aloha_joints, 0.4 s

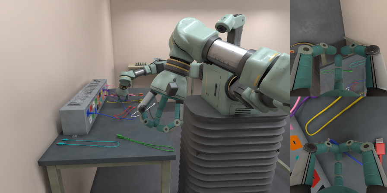R joints 91 53 -103 80 -146 94 66, 601 -496 37, 24 -43 -87, -42 76 -49, 0, tips 0 -6 132, 7 2 132, -6 3 132. L joints 132 73 -101 120 -129 125 21, 420 409 269, 36 13 -93, 87 32 38, 12, tips 0 14 132, 12 -7 132, -12 -7 133. Torso joints 277. Base. Camera 459 829 487, -4 -95 -30, -100 4 -2
[2.298, 1.280, -1.757, 2.088, -2.256, 2.175, 0.361, 0.09, 0.000, 0.014, 0.132, 0.012, -0.007, 0.132, -0.012, -0.007, 0.133, 1.589, 0.920, -1.793, 1.393, -2.546, 1.647, 1.149, 0.00, 0.000, -0.006, 0.132, 0.007, 0.002, 0.132, -0.006, 0.003, 0.132, 0.277, 0.000, 0.000, 0.000]

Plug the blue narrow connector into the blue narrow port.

[2.298, 1.280, -1.757, 2.089, -2.256, 2.175, 0.362, 0.09, 0.000, 0.014, 0.133, 0.012, -0.007, 0.133, -0.012, -0.007, 0.133, 1.593, 0.917, -1.792, 1.407, -2.544, 1.640, 1.134, 0.12, 0.000, 0.010, 0.117, -0.017, -0.009, 0.108, 0.017, -0.010, 0.108, 0.277, 0.000, 0.000, 0.000]
